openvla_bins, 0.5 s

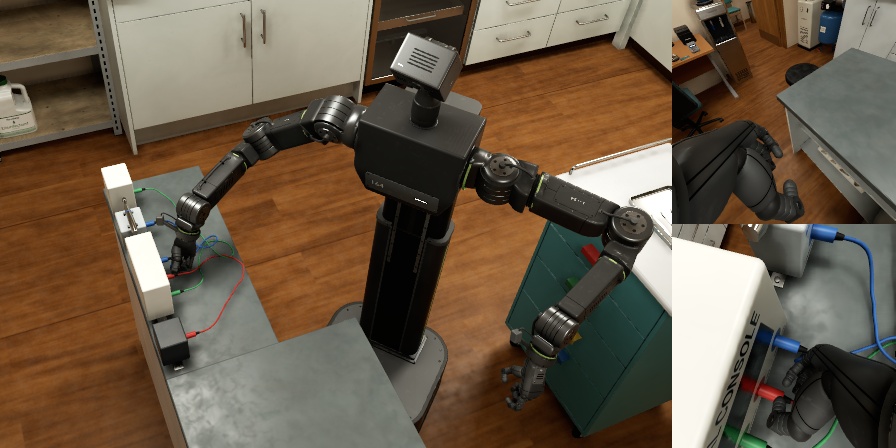R -438 139 2030, -18 97 -17, -24 12 96, 7, tips 15 25 91, 15 53 92, 5 36 62, -9 34 55, -18 33 50. L 372 370 1676, -52 37 77, -13 -93 36, 18, tips 13 -18 90, 14 -61 92, 5 -36 62, -9 -34 55, -18 -33 50. Base. Camera 1670, 7 -66 -74

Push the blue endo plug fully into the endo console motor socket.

128 128 128 128 128 128 15 128 126 128 128 124 128 128 128 128 128 128 128 128 128 128 128 128 128 128 128 128 57 128 128 128 128 128 128 128 128 128 128 128 128 128 128 128 128 128 128
